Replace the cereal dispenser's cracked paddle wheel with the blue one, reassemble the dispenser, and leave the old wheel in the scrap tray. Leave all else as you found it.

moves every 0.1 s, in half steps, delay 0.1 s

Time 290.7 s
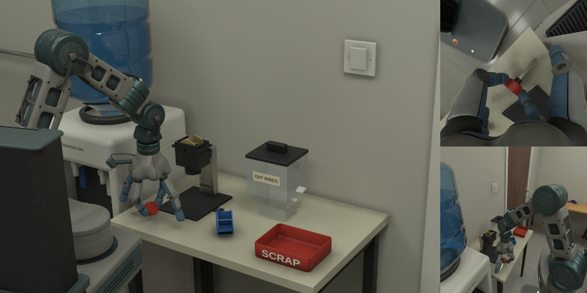C521 R446711680497600502557500582031t500474657i598500656m500524656r403500656e408596647

R503516498t500506498m500490496
R502506499t500499500m500501500
Rt500497500m500502500
Rt500496500m500504500
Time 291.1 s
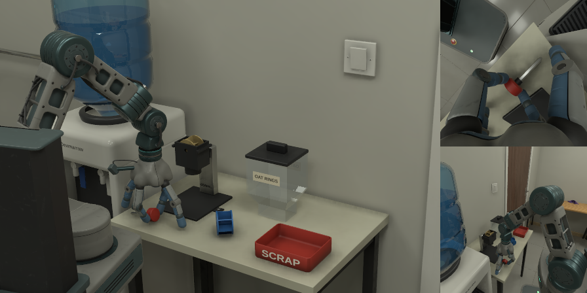C521 R446714680497600502557500582034t500473657i598500656m500526657r403500656e409597647

Rt500492500i509500496m500508500r491500496
R500498500i515500492m500508500r482500490
Ri515500491r482500489
Ri517500488r486500490
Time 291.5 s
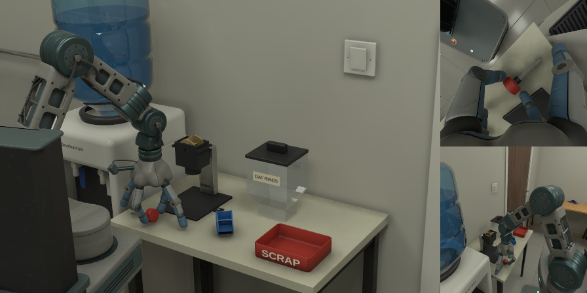C521 R446714680497600502557500582048t500466657i605500652m500532657r395500652e409597647

R500484500r489500491
R500462500i509500492m500501501r492500493
R502436499
R506416498t500502500i503500497m500499500r497500497
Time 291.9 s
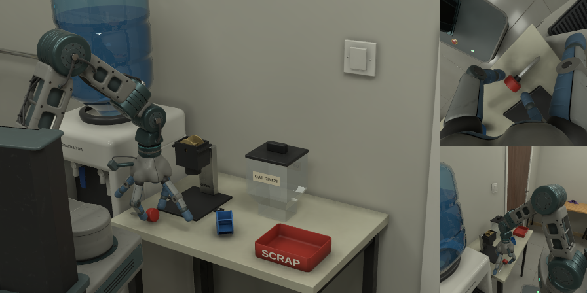C521 R446708680497600502557500582052t500464657i622500640m500535657r378500640e405594644

R512404496t500503499i501500499m500496499r499500499
R518400497t500501500i501500499m500498500r499500499
R526398502t500503499m500494498r499500500
R533400506t500500501m500500501
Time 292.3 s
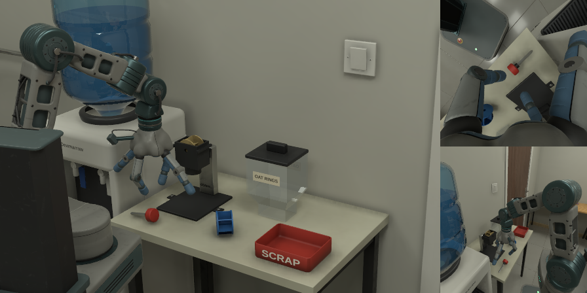C521 R449687679498600502557500582048t500466657i624500638m500533657r377500638e398590639

R544406518
R551412531m500502501
R556426549m500501500
R561440563499500498500
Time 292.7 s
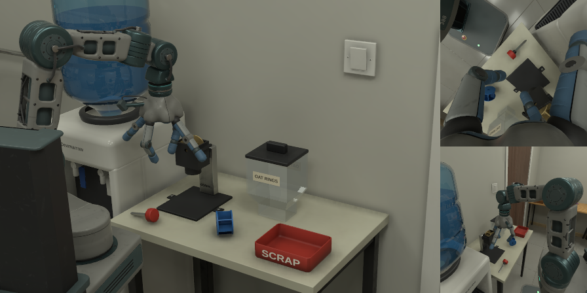C521 R457670683497600502557500582047t500467658i624500638m500533658r376500638e401589641

R559462574498500497500
R555484579498500497500e561530560
R544504570498500497500
R527518549
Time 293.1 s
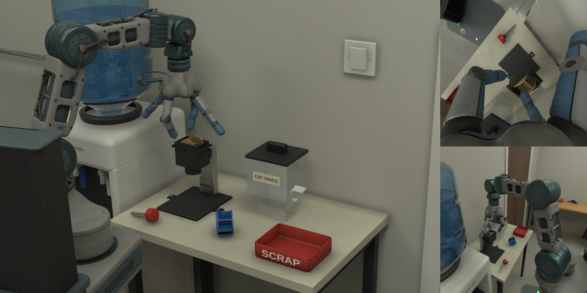C521 R469660697499600500558500582048t500466658i624500638m500533657r376500638e413593652

R514518527
hold
hold
R500500500
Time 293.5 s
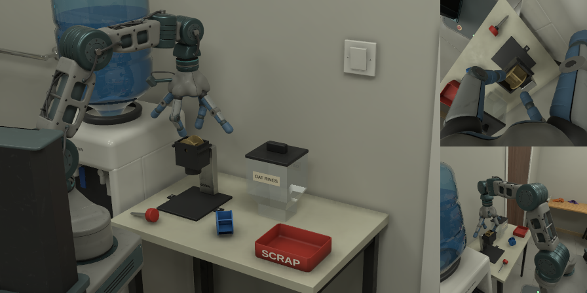C521 R473663704500600499557501582048t500466658i624500638m500533657r376500638e418596658

hold
hold
R500514500
R501526502
R500530500
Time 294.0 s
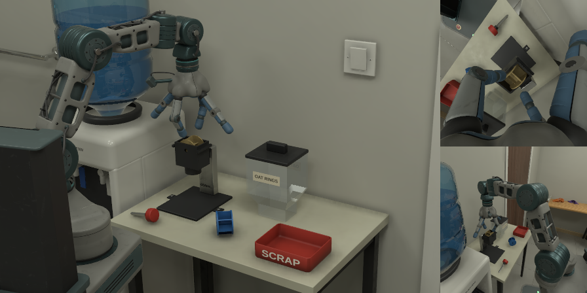C521 R473665704500600500557500582048t500466658i624500638m500533657r376500638e418597658

R500528500
R500516500
R500506500
hold
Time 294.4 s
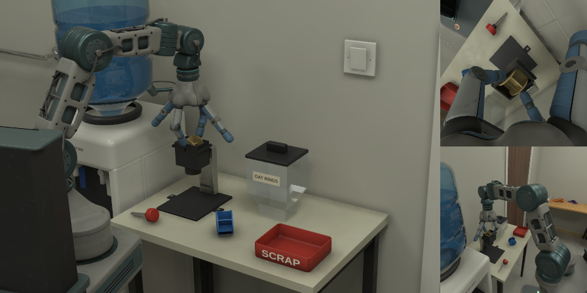C521 R473670704500600500557500582048t500466658i624500638m500533657r376500638e418597658

Rt500506500m500495500
hold
Rt500503500m500495500
Rt500500499m500495500
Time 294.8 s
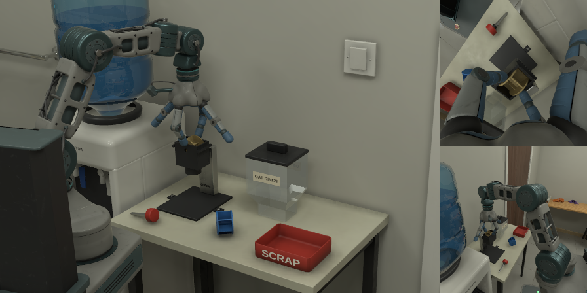C521 R473670704500600500557500582040t500470658i624500638m500529658r376500638e418597658

Rm500495500
Rm500494500
Rm500494500
Rm500498499
Rt500506498i498500502m500492496r501500501
Rt500511496i494500505m500485493r504500504
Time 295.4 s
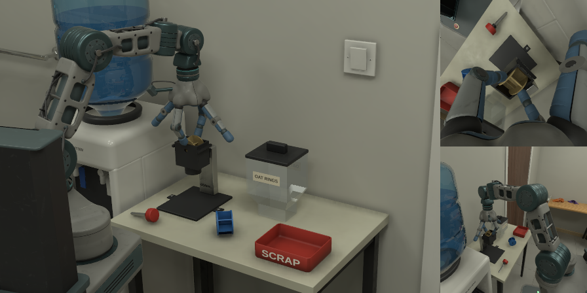C521 R473669704500600500557500582038t500469658i624500638m500526658r376500638e418597658

Rt500514494i493500506m500480490r507500506
Ri493500506r507500506
Ri493500505r507500505
Rt500511496i493500505r507500505
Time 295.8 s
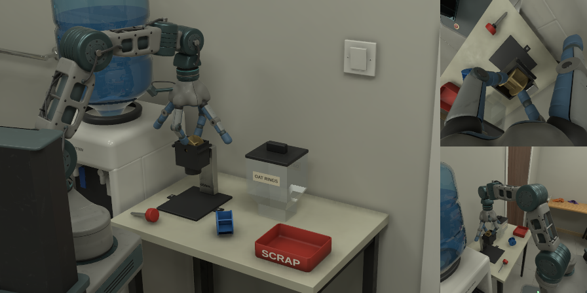C521 R473670704500600500557500582034t500472656i616500645m500525657r384500645e418597658

Ri493500505r507500505
Ri493500505r507500505
Ri493500505r507500505
R499488498r507500504
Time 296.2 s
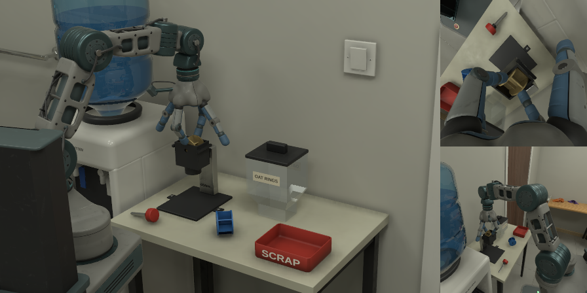C521 R473670704500600500557500582034t500472656i607500651m500525657r392500651e418597658

R499468498i499500501
R500448500i503500498m500479490
R500440500i504500497r504500502
R498438490
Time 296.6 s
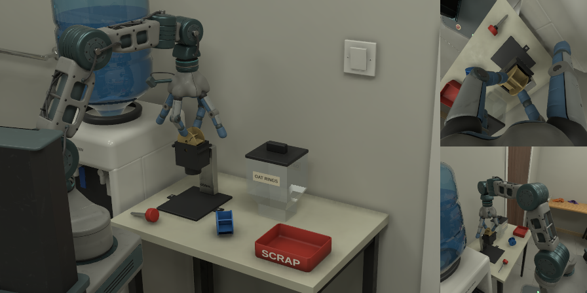C521 R473662704500600500557500582034t500472657i607500652m500525657r397500653e418596658

R492442471r504500502
R489460442
R493488412
R504510397r502500501
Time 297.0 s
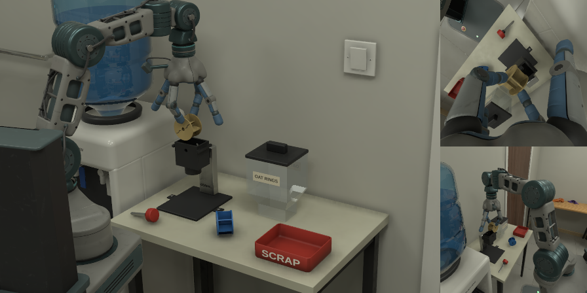C521 R471652696500600500557500582034t500471657i609500650m500525657r401500655e415593654

R519520394
R536526397
R549530403e514504481
R559530410
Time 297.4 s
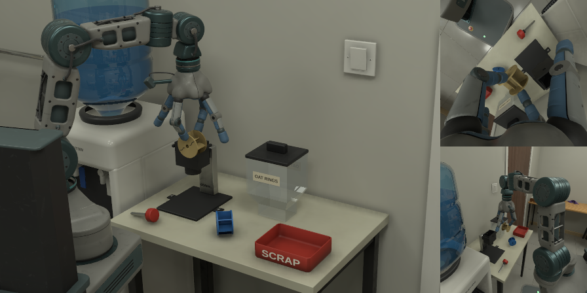C521 R476656673500600500557500582034t500471657i609500650m500525657r402500656e410590645

R566532416
R575532421
R579532428
R581532431
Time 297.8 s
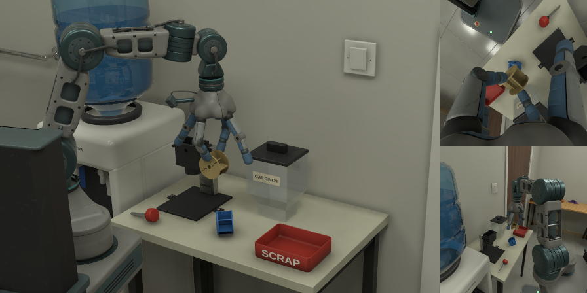C521 R493664654499600500557500582034t500471657i609500650m500525657r402500656e422592643

R586534438
R588536441
R589538446e585538489
R591542452502498499500e587540486
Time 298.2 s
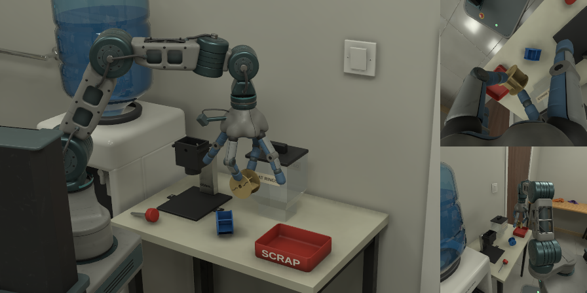C521 R512672641499600500557500582034t500471657i609500650m500525657r402500656e441598642

R590548454
R586556462499498498500
R576566469
R557564480
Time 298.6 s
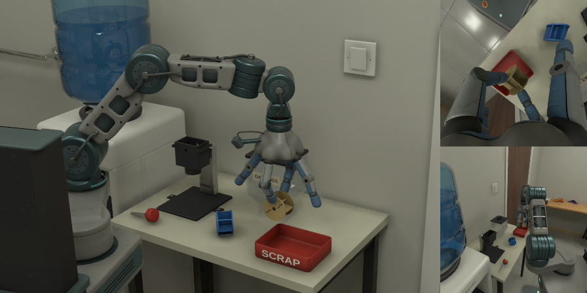C521 R530684632499600500556501583034t500471657i609500650m500525657r402500656e460607639

R534556489
R513538498
R503516501
hold
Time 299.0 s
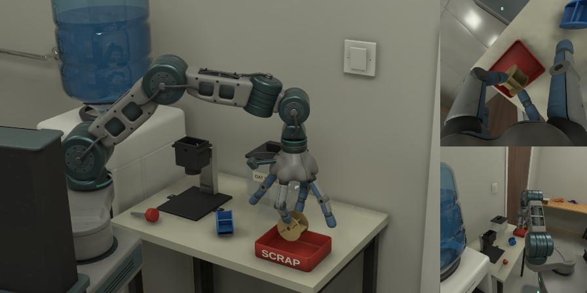C521 R535692631500600500556500583034t500471657i609500650m500525657r402500656e465611638

hold
R498500501
hold
R500502500
R500516500
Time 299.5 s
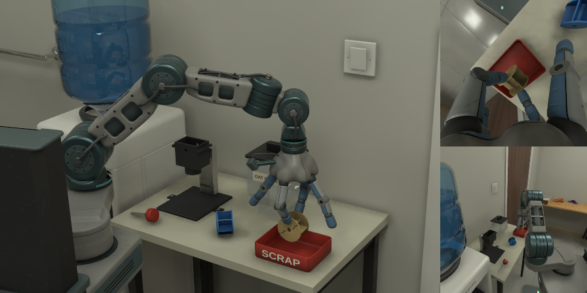C521 R535692631500600500556500583034t500471657i609500650m500525657r402500656e465611638

R500532500
R500542500
R500540500
R500532500
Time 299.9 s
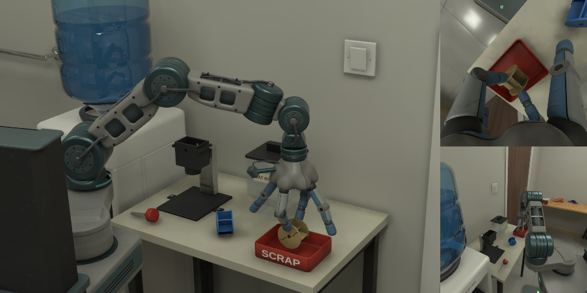C521 R535698631500600500556500583034t500471657i609500650m500525657r402500656e466613638

R500522500t500509497m500485494e502516499
Rt500503499m500495498
Rt500499500m500501500
Rt500497500m500503500
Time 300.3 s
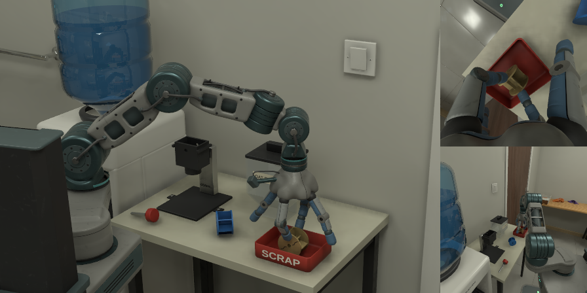C521 R535703631500600500556500583035t500471657i609500650m500525657r402500656e467616638

Rt500495500m500505500
R498500501500498500500t500492500i507500495m500510500r487500493
Rt500496500m500508500r482500489
Rt500499500i506500495m500505500r482500488
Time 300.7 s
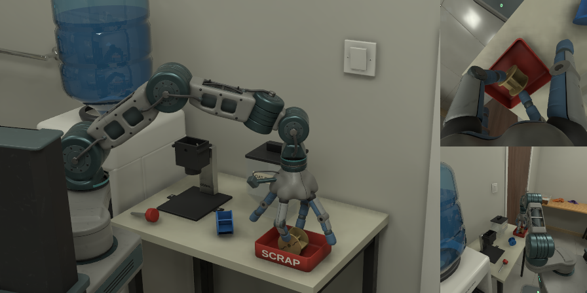C521 R534703631500600500555500583050t500464657i612500648m500533658r396500653e466615638

R500496500t500499501i510500491m500500499r484500487
R500476500t500502499i508500493m500493498r491500492
R495456503500504500500t500502500i507500494m500499500r493500494
R480456516500516500500t500505499i502500498m500494499r499500499
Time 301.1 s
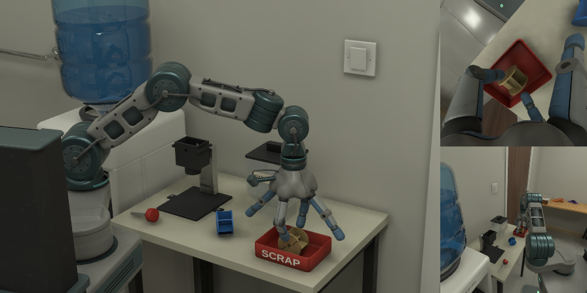C521 R534700631500600500556500583049t500464657i622500640m500532656r378500640e465613638

R460468530500532500500t500509498i496500503m500488496r503500503
R439478545500544500500t500499501i501500499m500503501r499500500
R421484558500548500500
R411490564501548502500
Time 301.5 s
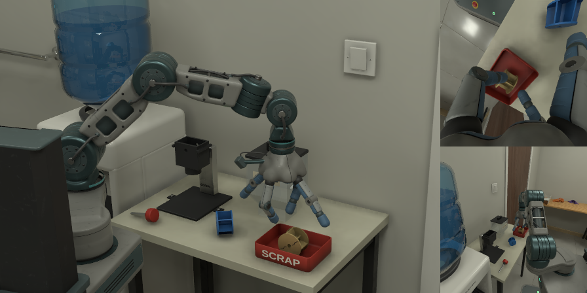C521 R524693638500600500575500566041t500468657i622500640m500528656r377500639e453606641

R409498566501548502500
R411506564501548502500
R412512563501548502500
R427516553500544500500
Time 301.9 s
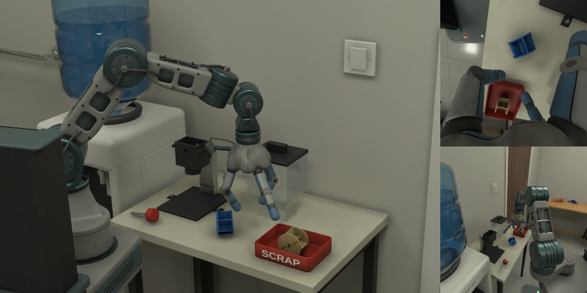C521 R507693651500600500592499540050t500465658i624500638m500534657r376500638e440601644

R445518540498540501500e461498507
R467516526499530503500
R480514514501520502500
R493510507
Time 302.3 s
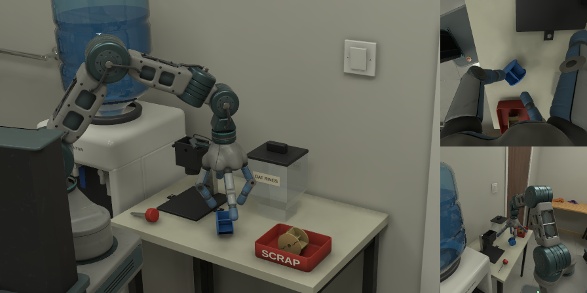C521 R495697660500600499599500512050t500465658i624500638m500534657r376500638e431600646

hold
hold
hold
R499512498
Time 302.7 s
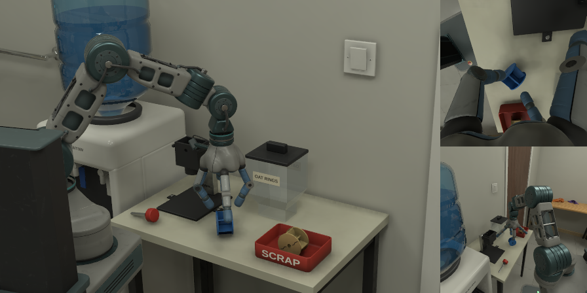C521 R494698661500600500600500508050t500465658i624500638m500534657r376500638e431600646

R498524497500502500500
R498530497
R501526497
R499516498
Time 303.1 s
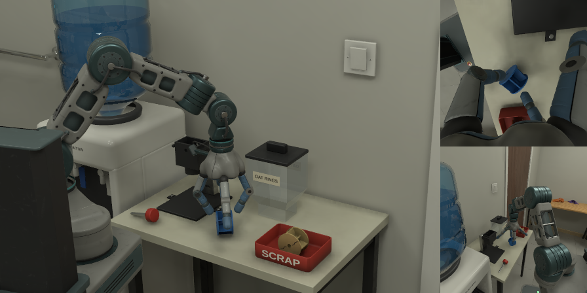C521 R493703660500600500600500507050t500465658i624500638m500534658r376500638e433601646

hold
R500500500
Rt500506500m500495500
hold
Rt500506500m500495500
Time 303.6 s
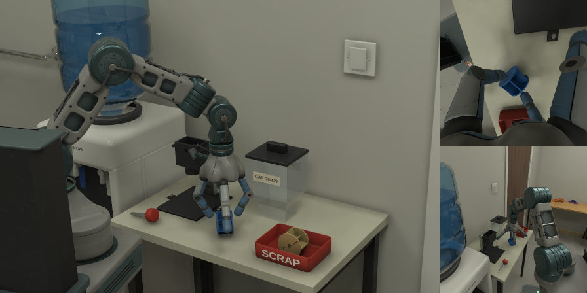C521 R493704660500600500600500507045t500468658i624500638m500532658r376500638e433602646

Rt500506500m500495500
Rt500506500m500495500
Rt500502499m500498499
Rt500505497i498500502m500490496r502500501
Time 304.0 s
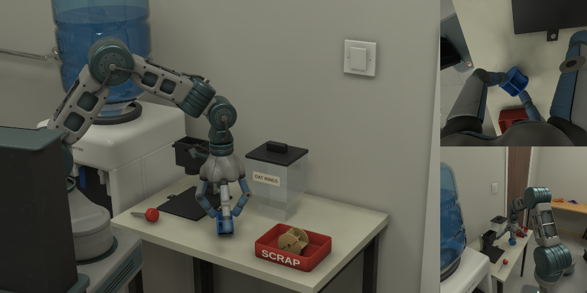C521 R493704660500600500600500507037t500473658i624500638m500529658r376500638e433602646

Rt500510495i493500506m500483492r505500504
Rt500513494m500479490r507500506
Ri493500506r507500505
Ri493500505r507500505
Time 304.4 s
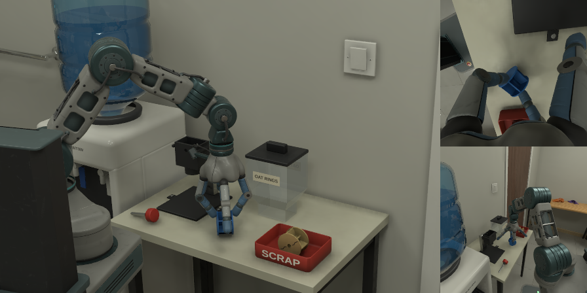C521 R493704660500600500600500507034t500474657i618500643m500528657r381500643e433602646

Ri493500505r507500505
Ri493500505r507500505
R500496500i493500505r507500505
R500478500i493500505r507500504
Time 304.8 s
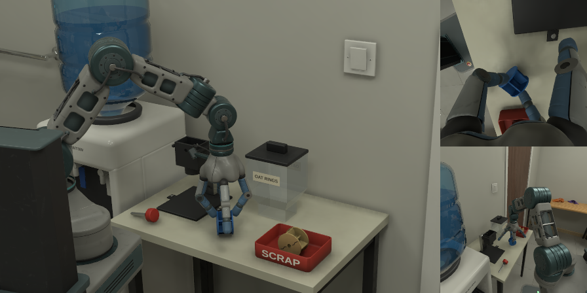C521 R493704660500600500600500507034t500474657i610500649m500528657r390500648e433602646

R501454497500498500500i495500503r507500504
R502430492502492499500i499500500r508500504
R501412487502484499500
R496400488503472498500i499500500r506500503
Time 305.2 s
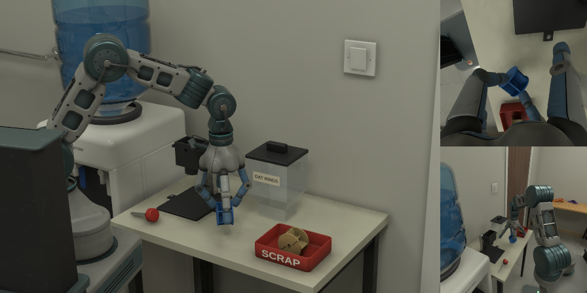C521 R494695659501600501600499509034t500474657i605500653m500528657r397500653e430599645

R492396498505464497500i496500502
R484398516505460497500i494500503
R476406536502462496500
R470418555502464496500i496500502
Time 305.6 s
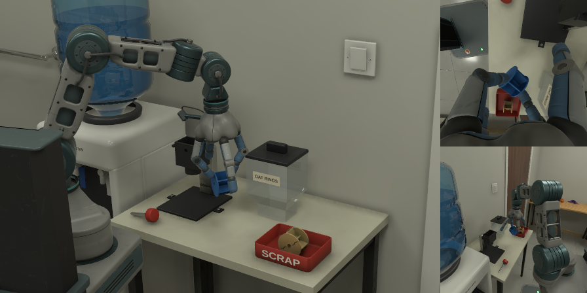C521 R491671660503600504593495536034t500474657i601500654m500528657r402500655e419592643

R464430571502466496500
R461442581502470496500
R460454589503472498500
R457466593503472498500
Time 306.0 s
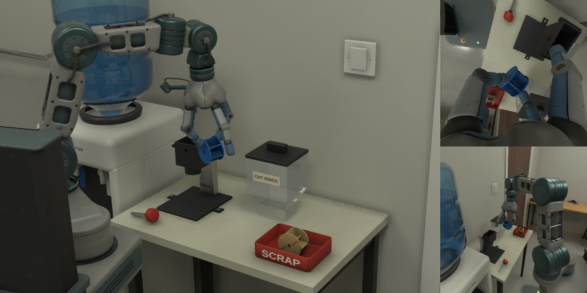C521 R483656676505600507581492557034t500474657i599500655m500528657r403500656e413591645

R459476595504470495500
R460488593504470495500
R464500586504470495500
R476514560502474496500e496512515
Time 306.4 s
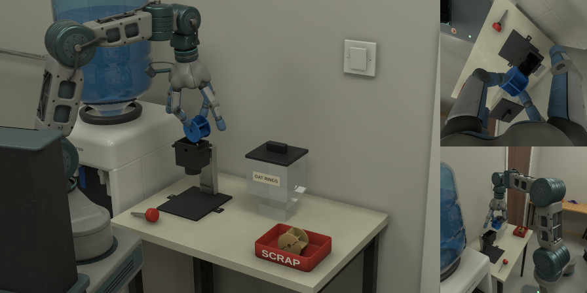C521 R474652696507599510567488574034t500474657i598500656m500528657r403500656e412591649

R484520533502482496500e494512509
R493512515
R499504503502496499500
hold
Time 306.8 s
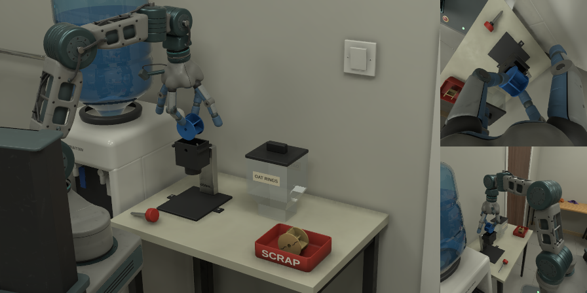C521 R472655703508599511558486580034t500474657i598500656m500528657r403500656e411593650

R500500500500500500500
hold
hold
hold
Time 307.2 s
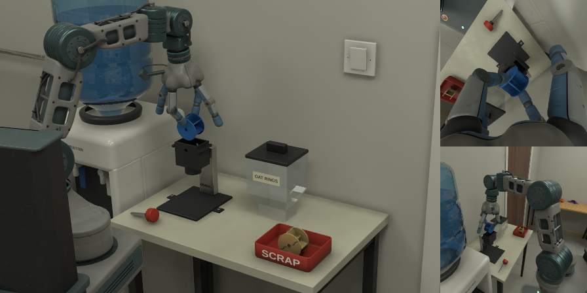C521 R472655703508599511557486581034t500474657i598500656m500528657r403500656e411593650

R499504498
R499508498
R500510500
R498508501
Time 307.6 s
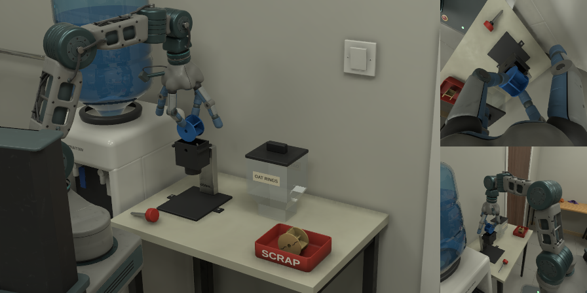C521 R472656703508599511557486581034t500474657i598500656m500528657r403500656e411593650

R497506499
R497504495
R497506495
R498506497
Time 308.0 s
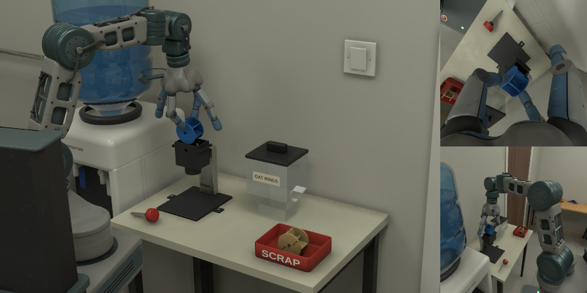C521 R471658702508599512557486581034t500474657i598500656m500528657r403500656e410593649

R500508500498500501500
R501508502
R501506502498500501500
hold
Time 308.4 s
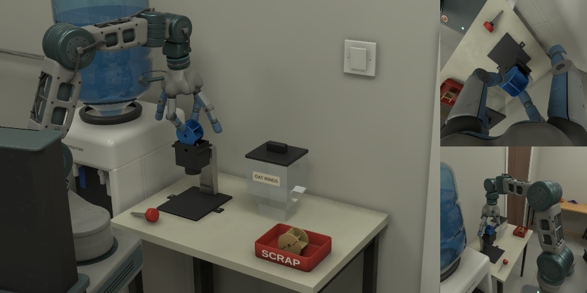C521 R471659702508599511557487581034t500474657i598500656m500528657r403500656e410593650

hold
R504508502493500505500
R507516507489500508500
R507524510487500509500
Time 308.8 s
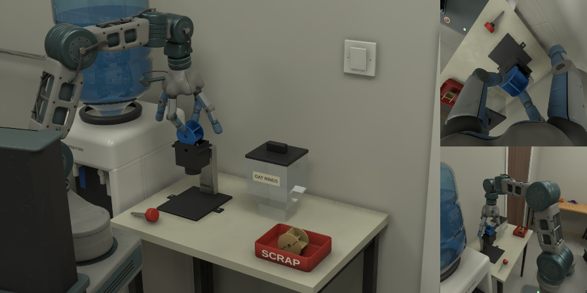C521 R471660703506600508558490581034t500474657i598500656m500528657r403500656e411594651

R506526508487500509500
R505528507492500506500
R503532505
R500526500
